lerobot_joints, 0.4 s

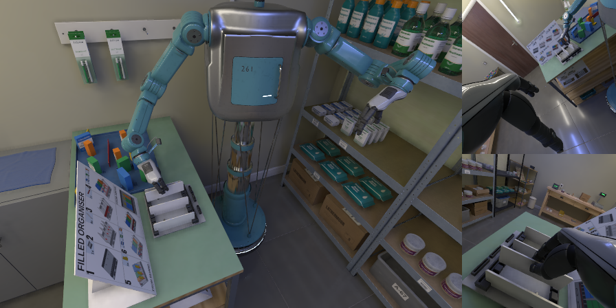R joints -16 35 7 79 87 -47 -47, 316 -383 85, -2 36 -93, 97 23 7, 0, tips 15 40 124, 21 52 126, 5 54 125. L joints 30 58 -9 106 92 -90 -37, 400 329 422, 0 0 -100, -42 91 0, 96, tips 15 12 123, 21 -106 124, 4 -106 125. Torso joints 568. Base. Camera 1044 -264 857, -76 15 -63, 14 99 6
{"right_j1.pos": -15.7, "right_j2.pos": 35.5, "right_j3.pos": 6.6, "right_j4.pos": 78.5, "right_j5.pos": 87.1, "right_j6.pos": -47.1, "right_j7.pos": -47.1, "right_grip.pos": 0, "right_thumb_x.pos": 14.8, "right_thumb_y.pos": 39.7, "right_thumb_z.pos": 124.0, "right_index_x.pos": 20.9, "right_index_y.pos": 52.2, "right_index_z.pos": 125.7, "right_middle_x.pos": 4.7, "right_middle_y.pos": 53.7, "right_middle_z.pos": 125.3, "left_j1.pos": 29.8, "left_j2.pos": 58.5, "left_j3.pos": -8.7, "left_j4.pos": 106.2, "left_j5.pos": 92.2, "left_j6.pos": -90.3, "left_j7.pos": -37.4, "left_grip.pos": 100, "left_thumb_x.pos": 15.2, "left_thumb_y.pos": 12.0, "left_thumb_z.pos": 123.1, "left_index_x.pos": 21.2, "left_index_y.pos": -105.7, "left_index_z.pos": 124.2, "left_middle_x.pos": 4.1, "left_middle_y.pos": -106.2, "left_middle_z.pos": 125.3, "t1.pos": 567.8, "forward.pos": 0.0, "left.pos": 0.0, "turn_left.pos": 0.0}

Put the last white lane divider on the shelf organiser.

{"right_j1.pos": -14.7, "right_j2.pos": 34.0, "right_j3.pos": 6.9, "right_j4.pos": 75.4, "right_j5.pos": 88.4, "right_j6.pos": -47.0, "right_j7.pos": -48.4, "right_grip.pos": 0, "right_thumb_x.pos": 16.7, "right_thumb_y.pos": 52.3, "right_thumb_z.pos": 119.4, "right_index_x.pos": 20.2, "right_index_y.pos": 43.7, "right_index_z.pos": 122.3, "right_middle_x.pos": 4.8, "right_middle_y.pos": 49.2, "right_middle_z.pos": 123.3, "left_j1.pos": 29.8, "left_j2.pos": 58.5, "left_j3.pos": -8.7, "left_j4.pos": 106.2, "left_j5.pos": 92.2, "left_j6.pos": -90.2, "left_j7.pos": -37.4, "left_grip.pos": 100, "left_thumb_x.pos": 15.1, "left_thumb_y.pos": 11.9, "left_thumb_z.pos": 123.1, "left_index_x.pos": 21.2, "left_index_y.pos": -105.6, "left_index_z.pos": 124.3, "left_middle_x.pos": 4.1, "left_middle_y.pos": -106.1, "left_middle_z.pos": 125.3, "t1.pos": 567.8, "forward.pos": 0.0, "left.pos": 0.0, "turn_left.pos": 0.0}
